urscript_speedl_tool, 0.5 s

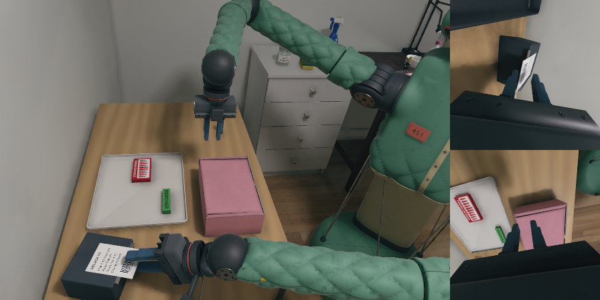R 4 536 752, -3 100 0, 99 3 16, 23. L -143 617 388, -93 34 13, -34 -94 5, 28. Base. Camera 702, 5 61 79, 100 -8 0

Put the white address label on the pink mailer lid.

speedl(in_tool([0.000, 0.000, 0.000, 0.00, 0.00, 0.00]), a=5) # right
rq_move(201) # right
speedl(in_tool([-0.001, -0.001, 0.001, 0.00, 0.00, 0.00]), a=5) # left
rq_move(254) # left
set_base([0.000, 0.000, 0.000])
